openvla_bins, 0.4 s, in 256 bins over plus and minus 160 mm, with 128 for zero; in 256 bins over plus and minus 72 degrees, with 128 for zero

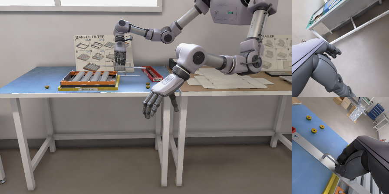R -149 -224 1573, -1 94 34, 15 34 -93, 0, tips 16 43 123, 21 55 125, 5 51 124, -11 50 121, -29 52 107. L 55 50 857, -1 94 34, 95 -10 29, 96, tips 15 12 123, 26 -105 124, 5 -106 125, -16 -106 122, -40 -102 103. Base. Camera 1225, 1 -94 -34

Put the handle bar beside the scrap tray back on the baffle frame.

128 128 128 128 128 128 0 128 128 128 128 128 128 128 128 128 128 128 128 128 128 128 128 128 128 128 128 128 255 128 128 128 128 128 128 128 128 128 128 128 128 128 128 128 214 100 128
